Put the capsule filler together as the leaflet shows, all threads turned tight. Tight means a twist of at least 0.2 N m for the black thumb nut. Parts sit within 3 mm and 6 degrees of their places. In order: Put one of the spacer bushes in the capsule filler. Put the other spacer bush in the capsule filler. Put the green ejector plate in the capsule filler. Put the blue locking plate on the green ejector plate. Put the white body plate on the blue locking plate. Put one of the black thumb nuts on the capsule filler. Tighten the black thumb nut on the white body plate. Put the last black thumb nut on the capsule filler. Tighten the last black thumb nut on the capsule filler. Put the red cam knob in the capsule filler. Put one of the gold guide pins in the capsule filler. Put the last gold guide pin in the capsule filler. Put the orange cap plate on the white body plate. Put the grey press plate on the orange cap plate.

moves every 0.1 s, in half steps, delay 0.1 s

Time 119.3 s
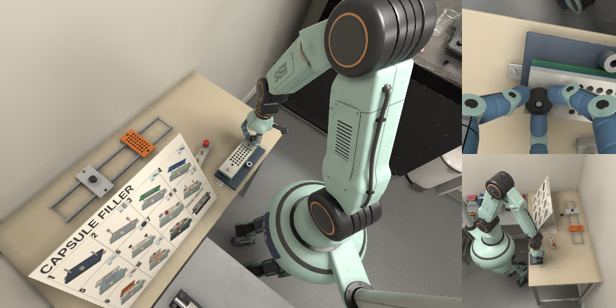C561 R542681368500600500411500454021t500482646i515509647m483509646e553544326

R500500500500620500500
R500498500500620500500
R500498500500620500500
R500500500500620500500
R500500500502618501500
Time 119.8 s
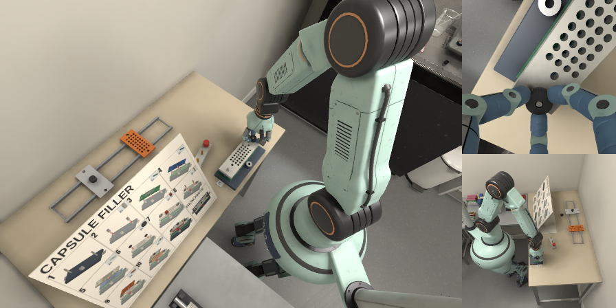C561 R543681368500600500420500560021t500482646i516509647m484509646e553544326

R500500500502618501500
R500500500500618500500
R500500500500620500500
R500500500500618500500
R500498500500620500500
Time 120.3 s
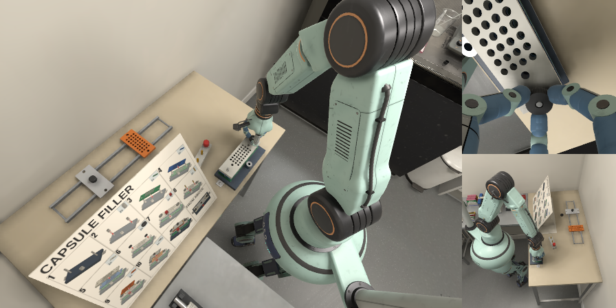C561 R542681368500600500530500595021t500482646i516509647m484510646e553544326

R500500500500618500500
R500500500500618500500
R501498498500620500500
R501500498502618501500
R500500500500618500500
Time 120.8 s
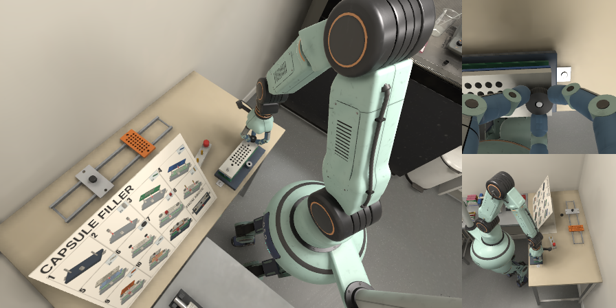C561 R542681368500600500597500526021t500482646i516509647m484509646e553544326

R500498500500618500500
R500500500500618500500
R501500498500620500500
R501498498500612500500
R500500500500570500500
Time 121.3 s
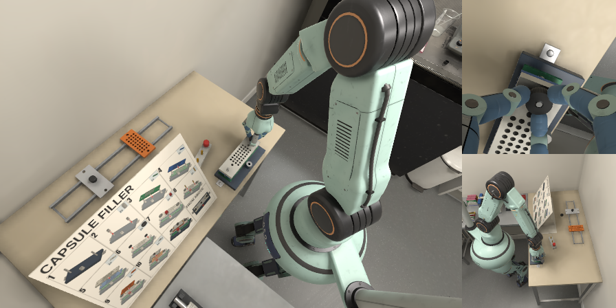C561 R542682368500600500566500425021t500482647i516509647m484509646e553544326

Rm509493495
hold
hold
R501498498500496500500t500505498i494497497m505497498
R501498498500492500500t500499500i500499500m500501500
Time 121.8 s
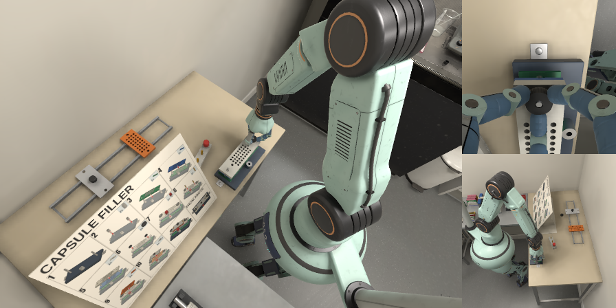C561 R542682368500600500540500408021t500482647i516509646m483509646e553544326

R500500500500490500500t500498500i502501500m498501500
R500500500500482500500t500496500i504502500m497502500
R500500500500448500500
R500500500500412500500
R500500500500394500500i501501500
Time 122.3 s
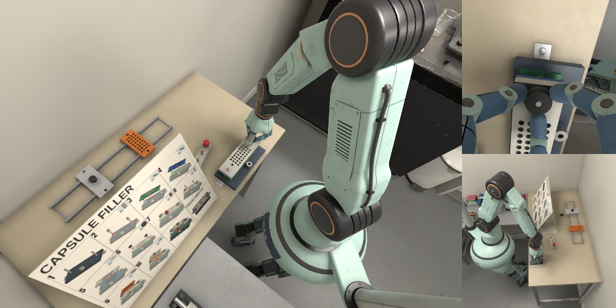C561 R543681368500600500559500419028t500477647i519510647m480511646e554544326

R500500500500390500500
R500500500500388500500
R500500500500390500500
R500500500500390500500
R500500500500388500500
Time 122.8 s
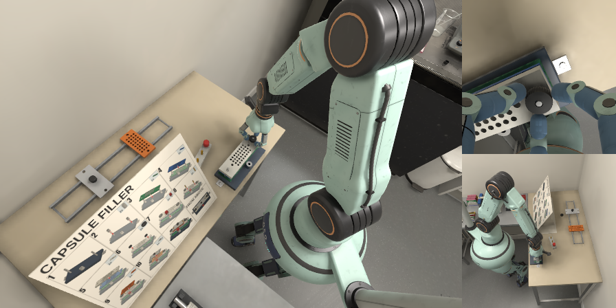C561 R543681368500600500600500508030t500477647i520511647m480511647e553544326

R500500500500390500500m500501500
R500500500500390500500
R500500500500390500500
R500500500500390500500
R500500500500390500500
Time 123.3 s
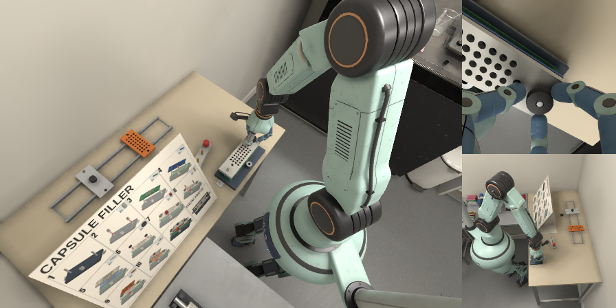C561 R543681368500600500544500590030t500477647i520511647m480512647e553544326

R500500500500390500500
R500500500500388500500
R500500500500388500500
R500500500500390500500
R500500500500390500500
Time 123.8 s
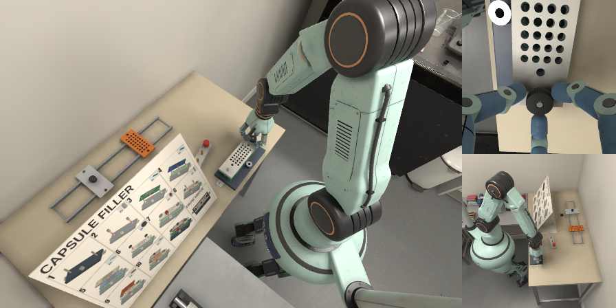C561 R543681368500600500444500583030t500477647i520511647m480512647e554544326

R500500500500390500500
R500500500500390500500
R500500500500390500500
R500500500500390500500
R500500500501390498500
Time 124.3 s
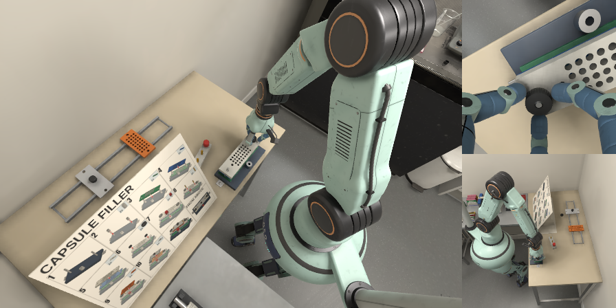C561 R543681368500600500400500495030t500477647i520511647m480512647e554544326

R500500500501396498500
R500500500500436500500
R500500500500476500500
hold
hold
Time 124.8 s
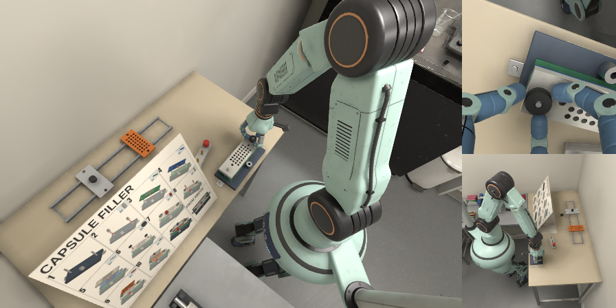C561 R543681368500600500427500431030t500477647i520511647m480512647e553544326

R500500500500506500500t500506500i496498500m504497500
R500500500500510500500
R500500500500510500500t500506500i495498500m504497500
R500500500500518500500t500501500i495497500m502499500
R500500500500552500500t500507497i493496497m507496497
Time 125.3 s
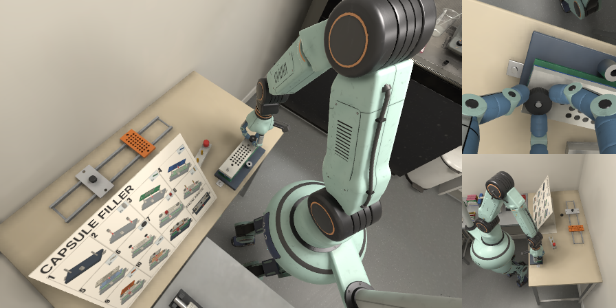C561 R543681368500600500424500435023t500481647i517510647m483510647e553544326

R500500500500588500500t500517491i481489488m520488488
R500500500500606500500t500526484i470483477m530481477
R500500500500612500500t500528483i468482475m531480475
R500498500500610500500t500527484
R500498500500610500500t500526484m529479476
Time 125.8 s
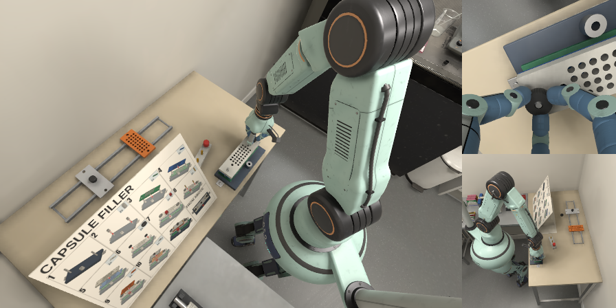C561 R542682368500600500400500507019t500483646i515509646m485511646e553544326

R500498500500612500500
R502498501502610501500
R502498501502610501500
R500498500500612500500
R500498500499610502500
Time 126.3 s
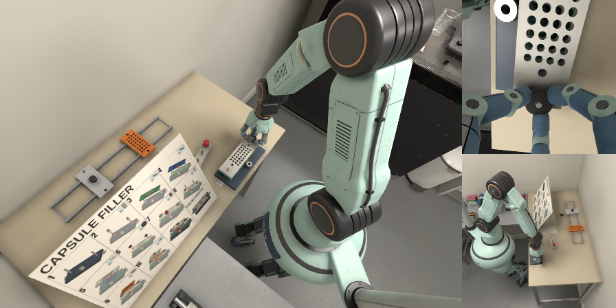C561 R542682368500600500455500589019t500483646i515509646m486511646e553544326

R503498500500610500500m528478477
R501498498500610500500
R501498498500606500500
R501498498500588500500
R501498498500568500500
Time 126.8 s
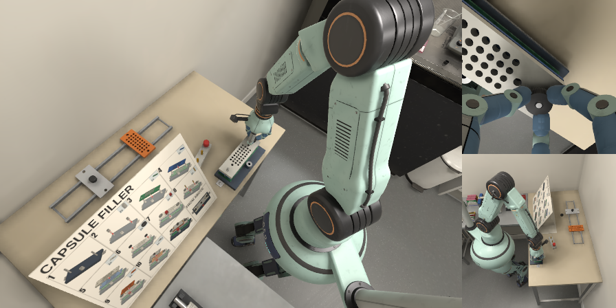C561 R542682368500600500553500585019t500483646i516508646m486511646e553544326

R500498500500558500500i468484475m526476477
R500498500500556500500
R500498500500556500500i466486475m524474477
R500498500500556500500
R500498500500556500500
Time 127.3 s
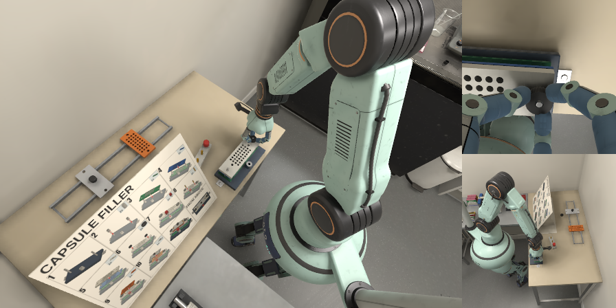C561 R543682368500600500590501543019t500483646i517506646m488512645e553544326

R500498500501554498500i465487475m523473477
R500498500501542498500
R500498500500526500500i465488475m522472477
R500498500500520500500
R500498500500520500500t501527484i465489475m521470477
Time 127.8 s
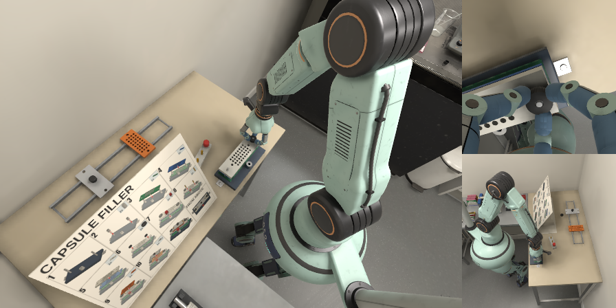C561 R543682368500600500600500504019t500482646i517506646m488512645e553544326

R499498502500520500500
R500498503500522500500t501527484i463491475m520469477
R500500500500498500500
Rt501527484i463492475m519468477
hold
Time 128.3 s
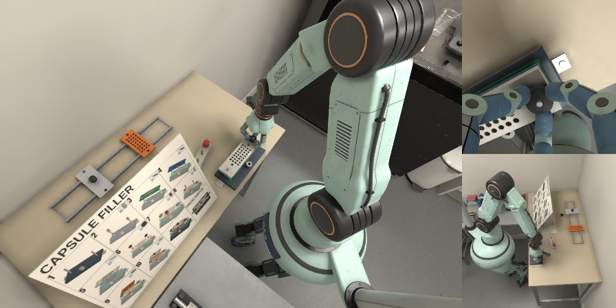C561 R542682368500600500600500493019t500483646i518506646m489512645e553544326

hold
Rt501527484i463492475m519467476
Rt501522488i469491480m516472482
Rt500509496i488497495m508491495
R500498500t500499500i501500500m500501500
R500496500t500497500i502502500m497501500
R499494502t500495500i503503500m495501500
R492482501500498500500t500491499i506507499m489502500
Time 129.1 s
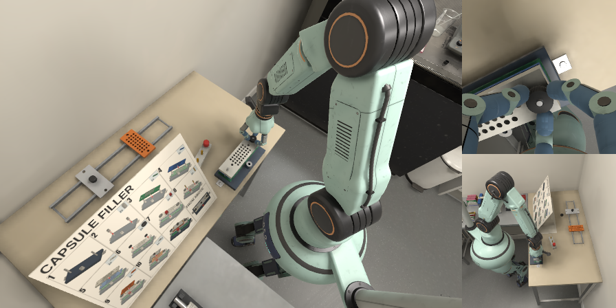C561 R542682368500600500600500495024t500480647i520506647m488514646e554544326

R477470501500492500500t500492500i505507500m488502501
R447476501500478500500t500495500i503505500m492500501
R415490505500464500500
R395500505500452500500
R386502506500444500500
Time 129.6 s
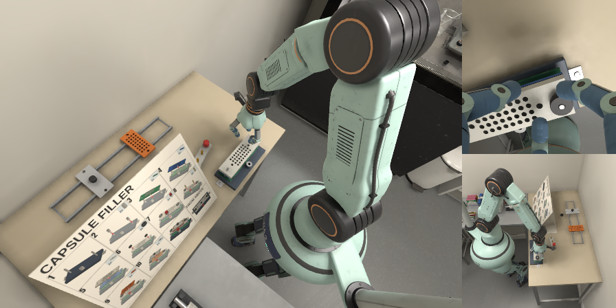C561 R532677368500600500599500511041t500471646i525514646m476515646e551543322

R386502506499440502500
R386502503499436502500
R388502500499434502500
R386502493499430502500
R390502484500430503500
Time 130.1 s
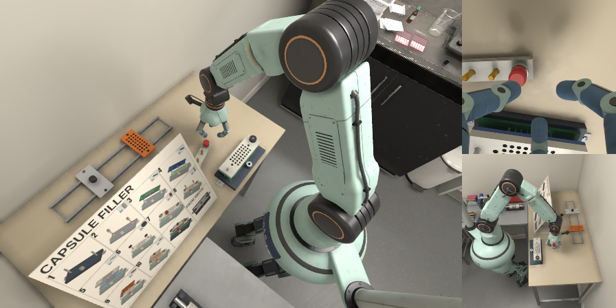C561 R501677369501600500577500563041t500471646i525514646m475515647e536551324

R391502473500430503500
R395500461499428502500
R399500451499428502500
R406502442500428503500
R411502432500430503500
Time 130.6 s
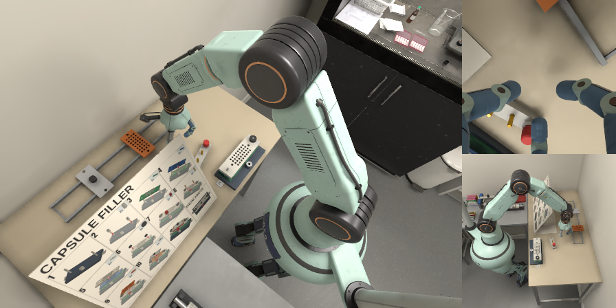C561 R471677361501600500521500598041t500471646i525514646m475515647e523558321

R418502423499432502500
R425502416500432500500
R429500414500434500500
R433502412499438502500
R432502410499440502500
